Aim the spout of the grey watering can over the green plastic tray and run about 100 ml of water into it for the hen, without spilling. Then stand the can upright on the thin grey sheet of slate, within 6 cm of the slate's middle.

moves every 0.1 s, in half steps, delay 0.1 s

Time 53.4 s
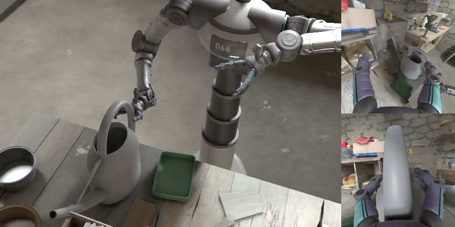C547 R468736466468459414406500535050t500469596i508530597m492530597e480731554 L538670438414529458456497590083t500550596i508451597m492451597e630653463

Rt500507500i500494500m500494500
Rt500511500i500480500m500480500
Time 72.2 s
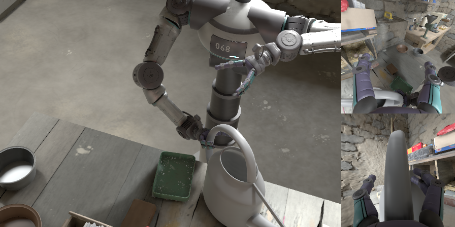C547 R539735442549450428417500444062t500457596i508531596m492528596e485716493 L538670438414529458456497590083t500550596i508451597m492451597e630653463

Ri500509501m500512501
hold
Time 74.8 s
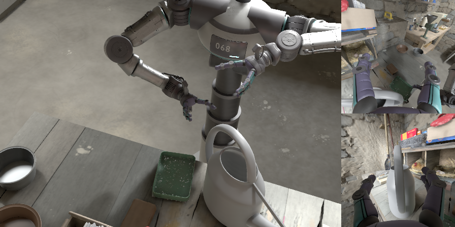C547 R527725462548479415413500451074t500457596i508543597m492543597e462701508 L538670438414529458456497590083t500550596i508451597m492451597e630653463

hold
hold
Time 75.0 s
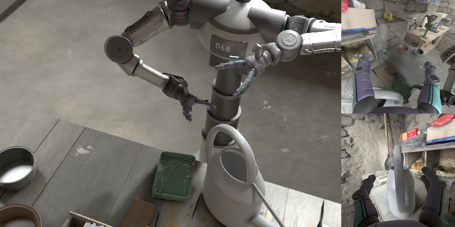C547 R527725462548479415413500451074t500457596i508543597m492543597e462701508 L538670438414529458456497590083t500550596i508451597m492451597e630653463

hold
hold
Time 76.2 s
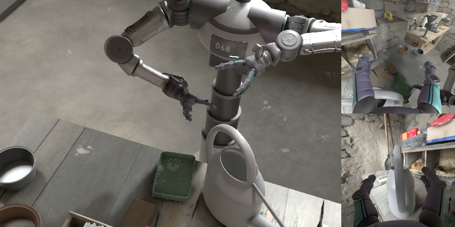C547 R527725462548479415413500451074t500457596i508543597m492543597e462701508 L538670438414529458456497590083t500550596i508451597m492451597e630653463

hold
hold
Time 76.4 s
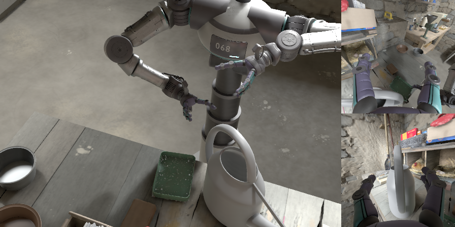C547 R527725462548479415413500451074t500457596i508543597m492543597e462701508 L538670438414529458456497590083t500550596i508451597m492451597e630653463

hold
hold
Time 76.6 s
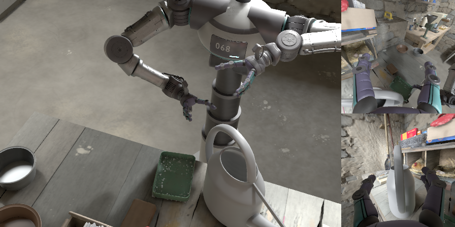C547 R527725462548479415413500451074t500457596i508543597m492543597e462701508 L538670438414529458456497590083t500550596i508451597m492451597e630653463

hold
hold
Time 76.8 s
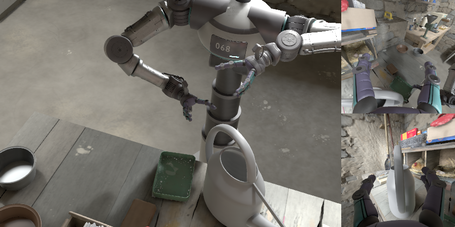C547 R527725462548479415413500451074t500457596i508543597m492543597e462701508 L538670438414529458456497590083t500550596i508451597m492451597e630653463

hold
hold
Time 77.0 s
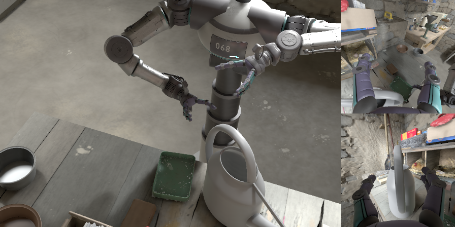C547 R527725462548479415413500451074t500457596i508543597m492543597e462701508 L538670438414529458456497590083t500550596i508451597m492451597e630653463

hold
hold
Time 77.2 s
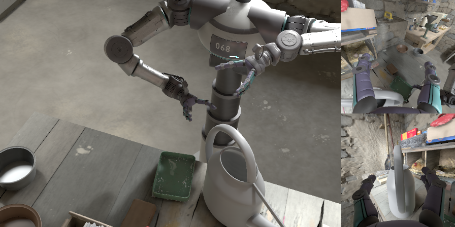C547 R527725462548479415413500451074t500457596i508543597m492543597e462701508 L538670438414529458456497590083t500550596i508451597m492451597e630653463

hold
hold
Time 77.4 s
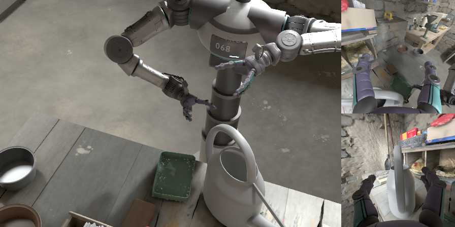C547 R527725462548479415413500451074t500457596i508543597m492543597e462701508 L538670438414529458456497590083t500550596i508451597m492451597e630653463

hold
hold
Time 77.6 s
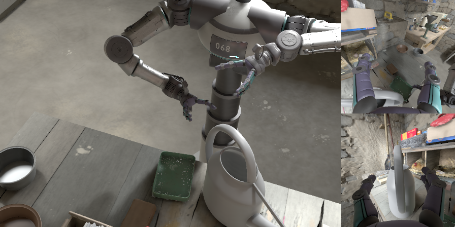C547 R527725462548479415413500451074t500457596i508543597m492543597e462701508 L538670438414529458456497590083t500550596i508451597m492451597e630653463

hold
hold
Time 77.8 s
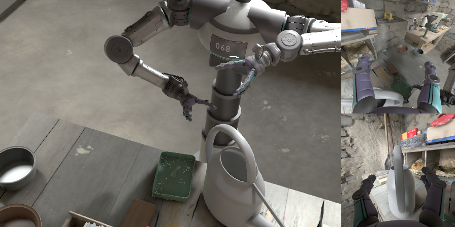C547 R527725462548479415413500451074t500457596i508543597m492543597e462701508 L538670438414529458456497590083t500550596i508451597m492451597e630653463

hold
hold
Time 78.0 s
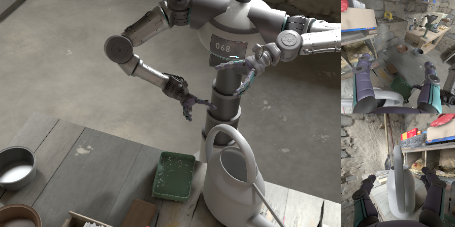C547 R527725462548479415413500451074t500457596i508543597m492543597e462701508 L538670438414529458456497590083t500550596i508451597m492451597e630653463

hold
hold
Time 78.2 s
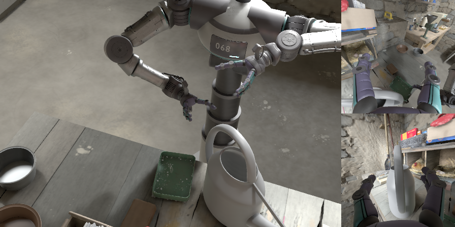C547 R527725462548479415413500451074t500457596i508543597m492543597e462701508 L538670438414529458456497590083t500550596i508451597m492451597e630653463

hold
hold
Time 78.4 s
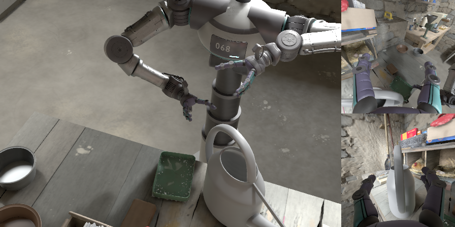C547 R527725462548479415413500451074t500457596i508543597m492543597e462701508 L538670438414529458456497590083t500550596i508451597m492451597e630653463

hold
hold
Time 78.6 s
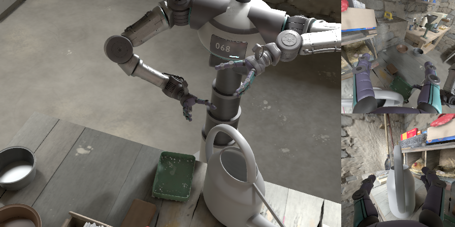C547 R527725462548479415413500451074t500457596i508543597m492543597e462701508 L538670438414529458456497590083t500550596i508451597m492451597e630653463

done
